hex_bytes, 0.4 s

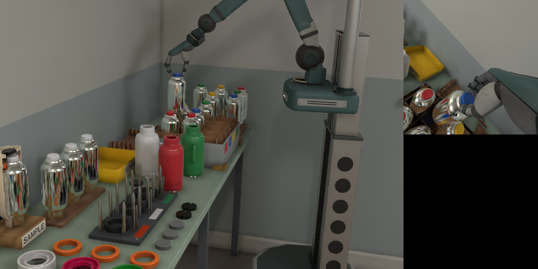R -90 355 2166, -1 100 0, -99 -1 12, 27, tips 14 25 124, 23 66 125, 6 68 125. Base. Camera 689, 1 27 96, 100 -4 0

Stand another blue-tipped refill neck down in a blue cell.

7FA7FA86C800800800DFE800800800800800800800800800800800800
